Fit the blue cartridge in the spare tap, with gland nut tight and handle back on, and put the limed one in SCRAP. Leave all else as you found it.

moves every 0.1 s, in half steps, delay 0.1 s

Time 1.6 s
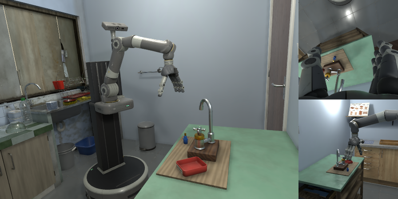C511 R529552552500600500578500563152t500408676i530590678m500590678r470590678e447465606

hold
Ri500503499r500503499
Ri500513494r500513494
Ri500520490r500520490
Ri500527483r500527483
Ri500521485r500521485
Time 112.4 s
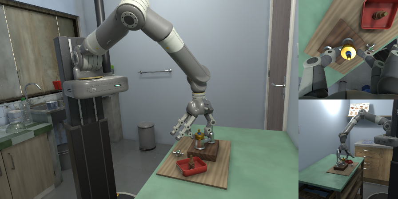C511 R551591460499600500403499477049t500463676i530622659m500535678r470625657e486458422

Rm500494499r500499501
R500500500500502500500t500512496i500499500m500478493r500494505
R500500500500528500500t500521493i500496503m500465486r500493506
R502500501500566500500i500493505m500468487r500492506
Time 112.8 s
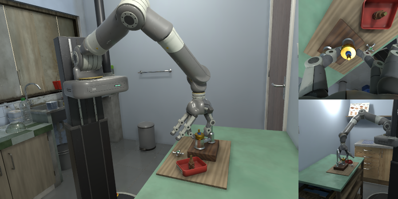C511 R551591460499600500403499478041t500466676i530620661m500531678r470623658e486458422

R499500502499592502500t500519495i500494504m500471490r500492506e515464538
R499500502499602502500t500517495i500497502m500472491r500492506e529440572
R499500502500604500500i500499500m500474491r500492505e526444573
R500498500500602500500t500516496m500475492r500492505
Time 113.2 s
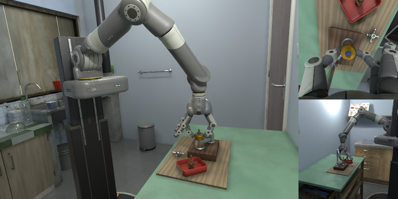C511 R551591460499600500408499540040t500467675i530607671m500530677r470613666e490451431

R500498500500600500500t500515496m500477493r500492505
R500500500500600500500t500514496r500492505
R500500500500602500500i500505497m500478493r500492505
R499500502500604500500t500513497m500479494r500494503
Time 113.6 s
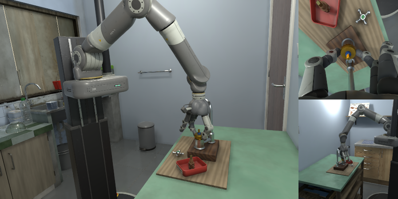C511 R551591460500600501465499594040t500467675i530602674m500530678r470603672e492445439

R499500502500592500500
R499500502500550500500
Rt500513497m500481494r500498501
R500500500500500500500t500512497m500482495r500498501
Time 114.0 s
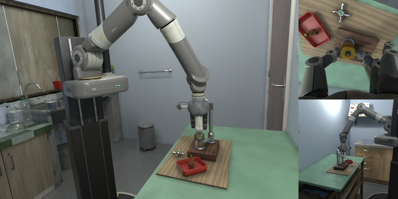C511 R551591460501600501526499596040t500466676i530607671m500530678r470597675e494442445

Rm500483495
Rt500508498m500489497
Rt500502500m500497500r500501500
R500500500500486500500t500499500m500501500
R499500502500444500500t500498500m500502500
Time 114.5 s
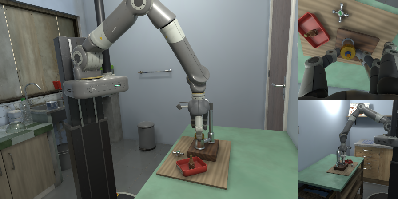C511 R551591460501600501527499596041t500466676i530607671m500531678r470596676e494442445

R500500500500408500500t500497500m500503500
R500500500500398500500
R500500500500398500500
R500500500500400500500i500506496m500502500r500509495
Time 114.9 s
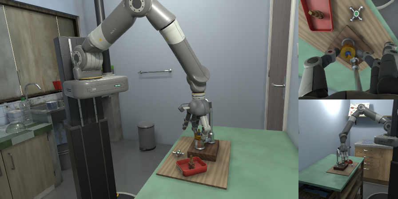C511 R551591460500600501468499595047t500463676i530608671m500533678r470597676e493445439

R500500500500400500500i500507495r500518489
R500500500500400500500i500507495r500518488e490522468
R498500499500400500500i500506495r500515489e481542444
R498500499500400500500i500505496r500511491e472558429
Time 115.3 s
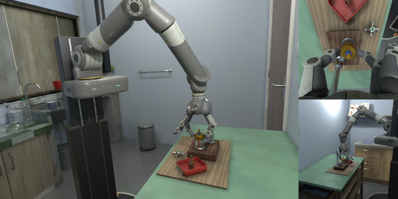C511 R551591461499600500410499544049t500462676i530613667m500535678r470612667e491449433

R501500498500404500500i500505496r500508494e477552443
R502500501500434500500i500506495r500505496
hold
R499500502500496500500i500505496r500500499
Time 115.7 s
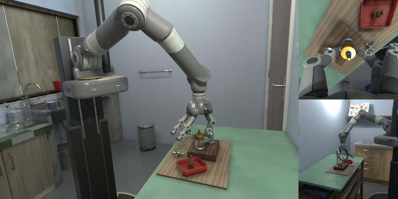C511 R551591460499600500402499478049t500462676i530616664m500535678r470624658e486458422

Rr500503497
Ri500505496
Rt500502500i500506495m500498500r500504496
Ri500504496m500496499r500503497
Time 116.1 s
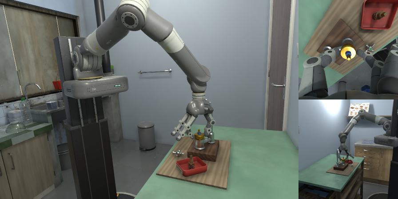C511 R551591460499600500403499476049t500462676i530620661m500535678r470622660e486458422

R500500500500502500500t500512497i500501499m500481495r500500499
Rt500504500i500502498m500497500r500504497
R503500500500502500500t500511497i500502498m500484495r500503497
R503500500500532500500t500522493i500498501m500466487r500500499
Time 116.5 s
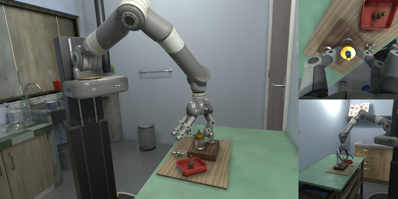C511 R551591460499600500403499477042t500466675i530621660m500531678r470619662e486458422

R500500500500572500500t500528490i500494505m500457481r500495504e498500499
R500498500500592500500t500524492i500493505m500461484r500494505e504484514
R500500500500598500500t500523493i500495504m500464486r500495504e518454548
R499500502500600500500t500520494i500495503m500469489r500496503e528438574
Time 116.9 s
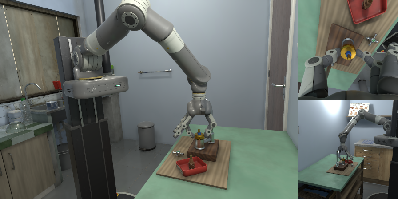C511 R551591460499600501403499523039t500467675i530614666m500530677r470613667e487457424

R499500502500602500500t500518495i500494504m500471490e527440581
R500498500500602500500t500517495m500474491r500498501
R500498500500600500500t500516496i500494503m500475492r500498501
R500500500500600500500t500515496m500476493
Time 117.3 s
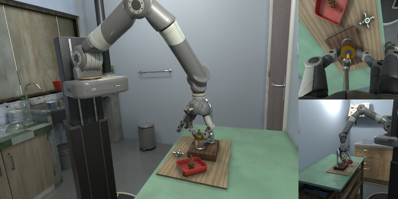C511 R551591460500600501448499585040t500467675i530607670m500530677r470609670e492446439

R500500500499602502500i500496502r500496502
R500500500499592502500i500494503m500477493r500495503
R499500502500552500500t500514496i500494503m500478493r500495503
Rm500479494r500496502
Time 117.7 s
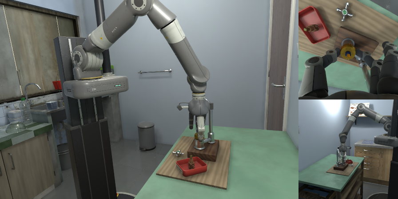C511 R551592460500600501521499598040t500467676i530601673m500530678r470605672e495442446

Rt500513497i500496501m500480494
Ri500497501m500481494r500498501
Rt500508498i500499500m500487497
Rt500502499i500502500m500497499r500501500
R500500500500486500500t500499500i500502499m500501500
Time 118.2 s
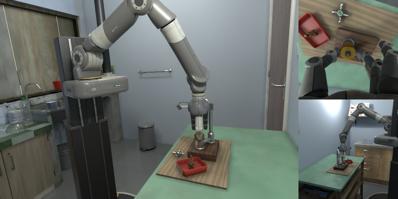C511 R551591460500600501527499596041t500466676i530595676m500530678r470600674e495442446

R500500500500444500500t500498500m500502500
R500500500500408500500t500498500m500503500
R500500500500398500500i500501500
R500500500500398500500t500499500
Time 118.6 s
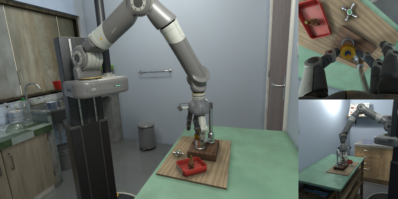C511 R551591460500600501488499599046t500463676i530597675m500533678r470602674e494444442

R500500500500398500500i500507497m500502500r500505497
R500500500500398500500i500516491r500514491
R500500500500400500500i500516490r500515489
R500500500500400500500i500514490r500513490e484530453
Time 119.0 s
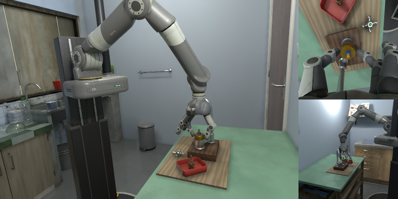C511 R551591461499600500420499561049t500463676i530605672m500535678r470607671e492447436

R500500500500400500500i500511491r500509492e474552430
R500500497500404500500i500509492e473556432
R498500499501434498500i500506495r500508493
Ri500504497
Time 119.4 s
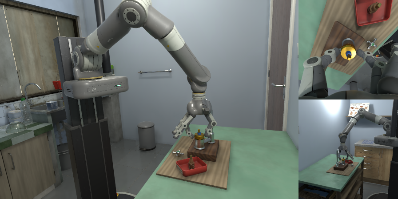C511 R551591460499600500401499488049t500463676i530621660m500535678r470616664e487457424

R500500503500496500500r500507494
Rr500506494
Rr500505496
Rt500502500m500499500r500504496
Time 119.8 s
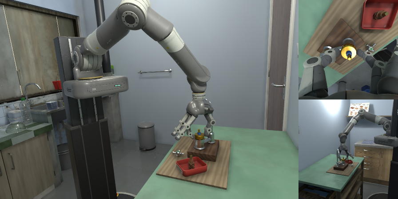C511 R551591461499600500403499476049t500463676i530625657m500535678r470620661e487458423

R498500499500502500500t500505500m500495500
hold
Rt500505499i500499501m500493499r500504497
R500500500500502500500t500515496i500496503m500477493r500501499e498506496
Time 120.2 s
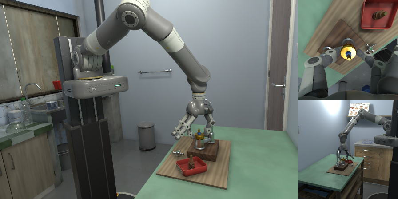C511 R551591460499600500403499477044t500466676i530625657m500533678r470620661e487457423

R498500499500532500500t500524491i500493506m500463485r500497503e498504496
R498500499500570500500t500523492i500493506m500465486r500492506e508482519
R500500500500592500500t500522493i500492506m500468488r500492506e523452554
R500500500500600500500t500519494i500492506m500472490r500492506e529440575
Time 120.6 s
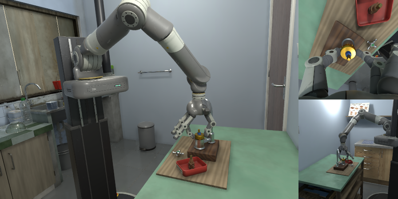C511 R551592460499600500400499503040t500467675i530619662m500530677r470618663e487456424

R500500500500602500500t500517495i500492506m500475492r500492505e523454564
R498498499500602500500t500516496i500492505m500476493r500492505
R498500499500600500500t500515496i500493504m500477493r500492505
R500500500499600502500m500478493r500492505
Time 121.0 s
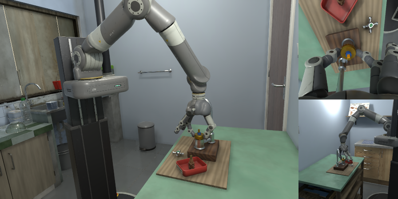C511 R551592460500600501432499573040t500467675i530609669m500531678r470608670e492447437

R500500500499602502500t500514497i500494503m500479494r500493504
R498500499500604500500i500493503m500480494r500496502
R498500499500590500500i500494503
R500500500500550500500t500513497i500494503m500481495r500498501
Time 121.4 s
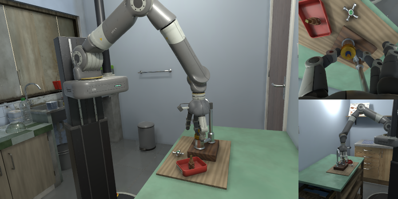C511 R551592460500600501505499600040t500467676i530601673m500531678r470599675e494443444

Rt500511497m500483495
Rt500510497m500485496r500498501
Rm500486496
R500500500500500500500t500506499m500490498
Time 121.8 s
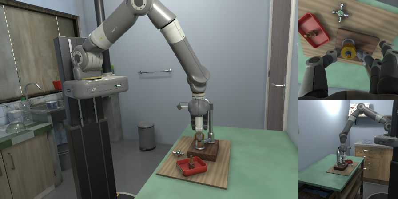C511 R551592460500600501527499596041t500467676i530595676m500531678r470598676e494442446

Rt500502500i500501500m500498500r500501500
R500500500500486500500t500499500m500501500
R499500502500444500500t500498500m500502500
R499500502500408500500t500497500m500503500
R500500500500398500500i500499500
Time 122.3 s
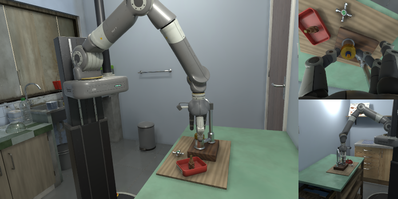C511 R551592460500600501508499600044t500465676i530597676m500533678r470599675e494443444

R501500498500398500500t500498500
R500500500500398500500i500507496r500506496
R500500500500398500500i500517491r500512493
R500500500500398500500i500522487r500514491e489522466
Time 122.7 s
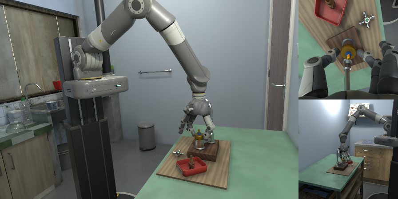C511 R551592460499600500434499575049t500463676i530597675m500535678r470600675e492447437

R499502502500400500500i500518487r500514491e481542441
R498502499500402500500i500511491r500511492e474558427
R500500497500404500500i500509492r500511491e477550443
R501498498500434500500i500508493
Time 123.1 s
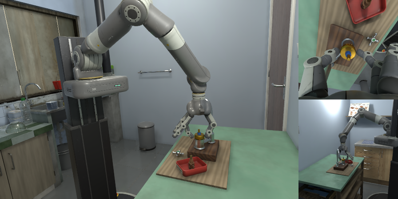C511 R551592460499600500400499507049t500463676i530618663m500535678r470617664e488455426

R502500504500474500500i500505496r500504496
R500500503i500504496r500504496
Ri500501499r500505496
Ri500501499
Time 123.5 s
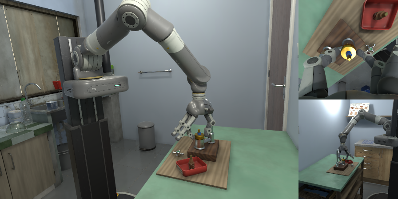C511 R551592460499600499403499476049t500463676i530624658m500535678r470621661e487458423

hold
Rt500505500m500495500r500501499
Rt500507499i500498502m500490498r500498502
R500500500500502500500t500501500i500500499m500499500r500499500
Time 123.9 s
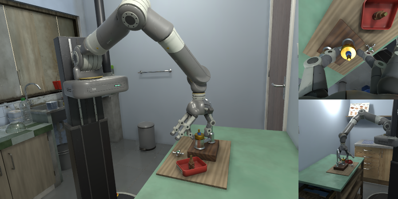C511 R551592460499600499403499477048t500463676i530625657m500534678r470625657e487458423

Rt500507498i500499501m500490497r500499501
R500500500501514498500t500515496i500496503m500477493r500496503
R500500500501550498500t500523493i500494505m500466487r500494505
R499500502500584500500t500520493i500492506m500468488r500492506e508478522
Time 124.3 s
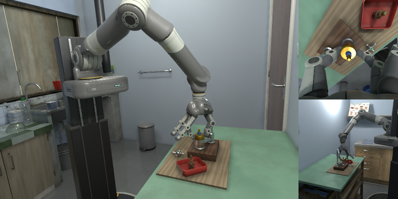C511 R551592460499600500402499482041t500467676i530621660m500531678r470621660e487458423

R499500502500600500500t500519494i500494505m500471490r500494505e522450556
R499500502500604500500t500516495i500496503m500475492r500496503e530438581
R499498502500604500500t500515496i500498501m500477493r500498501e528448579
R500498500502602501500t500514496i500498501m500479494r500498501
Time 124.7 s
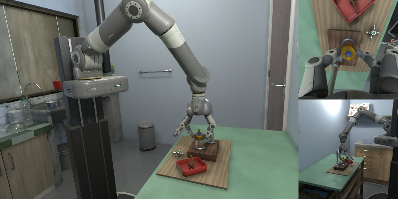C511 R551592460500600500414500552040t500467675i530610669m500530677r470611669e491449433

R500498500502602501500m500480494
R500498500500604500500t500513496i500496502r500496503
R499500502499606502500i500495503m500480494r500495503
R499498502500600500500t500513497i500494503r500496502
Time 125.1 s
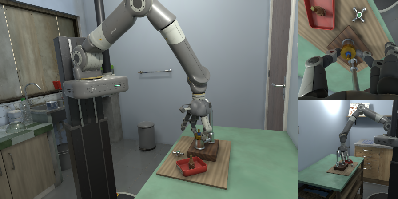C511 R551592460500600501478499598040t500467676i530607670m500531678r470608670e494444443

R500498500500564500500i500495503r500501499
R500498500500522500500
Ri500496502m500481495
hold
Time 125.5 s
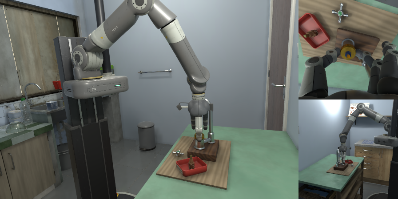C511 R551592460500600501527499596041t500467676i530601674m500530678r470602674e495442447

Rt500512497i500498500m500482495
Rt500511497i500498500m500484495
Rt500506499i500499500m500491498r500503498
Rt500501500i500501500m500499500r500501500
R500500500500478500500t500499500m500501500
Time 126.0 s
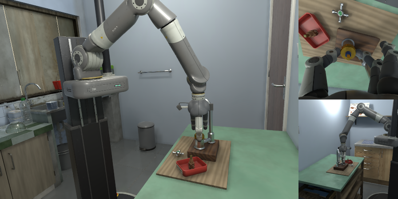C511 R551592460500600501527499596041t500466676i530597675m500531678r470602674e495442447

R500500500500436500500t500498500m500502500
R500500500500404500500t500497500m500503500r500500501
R499500502500394500500r500498501
R499500502500394500500t500498500i500505498m500502500r500504498
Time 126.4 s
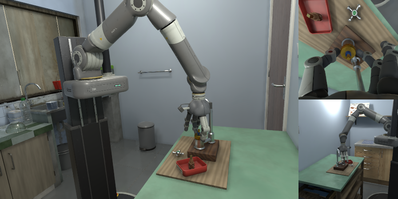C511 R551592460500600501473499596047t500463676i530598675m500534678r470602674e494444443

R500500500500398500500i500514492r500513492
R500500500500400500500i500516490r500520487
R500500500500398500500i500517488r500513491
R498502499500398500500r500513489e487528459
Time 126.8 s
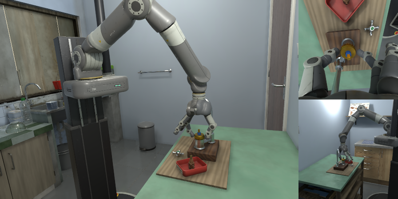C511 R551592460499600501412499548050t500462676i530613667m500535678r470612667e492447437

R497502500500400500500i500508493e476548434
R498500499501410498500i500505496r500509492e473556432
R501498498501448498500i500504496r500507494e483536461
hold
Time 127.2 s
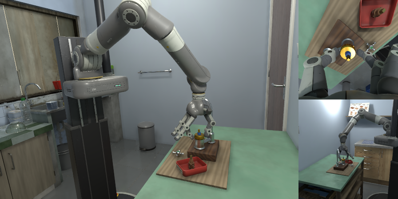C511 R550592460499600500402499479050t500462676i530622659m500535678r470619662e488456425

Ri500502498r500505496
Rr500504496
R498500499500500500500t500505500m500495500r500502498
Rt500506499i500498501m500491498r500499500
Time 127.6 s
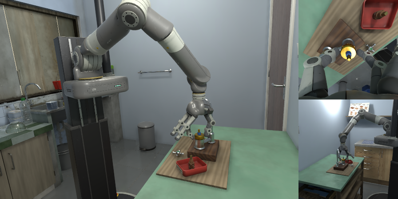C511 R551592460499600500403499477050t500462676i530625657m500535678r470624657e487457423

R502500501500502500500t500518495i500494505m500473491r500494505
Rt500506499i500500501m500491498r500501500
R500500500500510500500t500513496i500497503m500479494r500496503
R499500502500546500500t500520493i500492506m500468488r500492506e511480522
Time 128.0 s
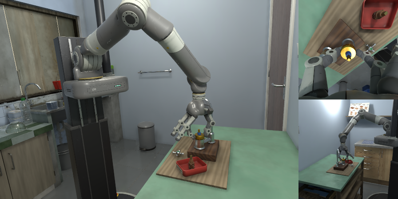C511 R551592460499600500402499479042t500466676i530622659m500531678r470622659e487458423

R499502502500582500500t500519494i500492506m500470489r500492506e523454554
R499500502500596500500t500518495i500492506m500472491r500492506e528444574
R500498500500600500500t500516496i500492505m500475492r500492505e522458562
R500500500500600500500i500492505m500476492r500492505
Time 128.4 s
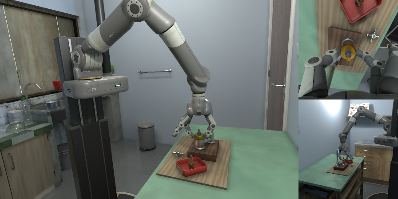C511 R551592460499600501408499540040t500467675i530613666m500530677r470612666e491449433

R500500500500600500500t500515496i500492505m500477493r500492505
R500500500500602500500t500514496i500492505m500478493r500492505
R500500500500604500500i500492505m500479493r500492505
R500500500500606500500i500491504m500479494r500491504
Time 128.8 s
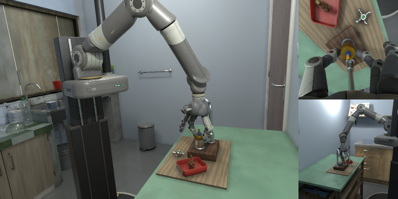C511 R551592460500600501464499593040t500467675i530603672m500530678r470602672e493445441

R500500500500604500500i500494503
R500500500500572500500i500496502r500496502
R500500500500528500500i500498501
Rt500513497
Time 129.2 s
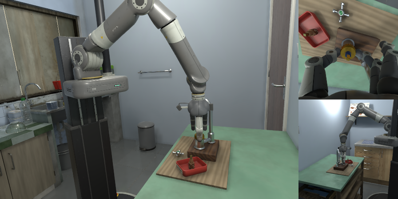C511 R551592460501600501526499596040t500467675i530596676m500530678r470595676e495442448

hold
Rt500512497m500482495
Rt500506499m500492498
Rt500499500m500501500
R499500502500468500500t500498500m500502500
R499500502500422500500t500497500m500502500
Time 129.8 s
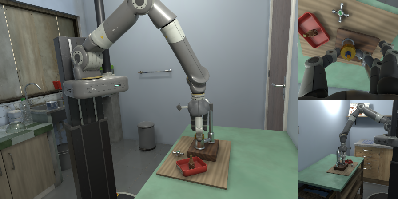C511 R551592460501600501526499596042t500466676i530594676m500531678r470595676e495442448

R500500500500400500500m500502500
R501500498500396500500m500502500
R500500500500396500500
R500500500500396500500i500514493m500502500r500514493
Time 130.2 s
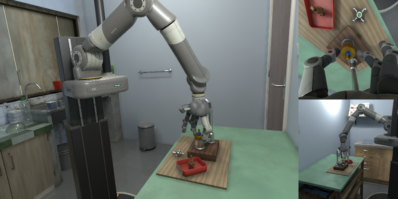C511 R551592460500600501458499591047t500463676i530594676m500534678r470595676e493445441

R500500500500398500500i500520489r500517491
R500500500500400500500i500518489r500516490e490520471
R499502502500400500500i500514490r500513491e483538448
R498502499500400500500t500499500i500511491r500513490e474556427
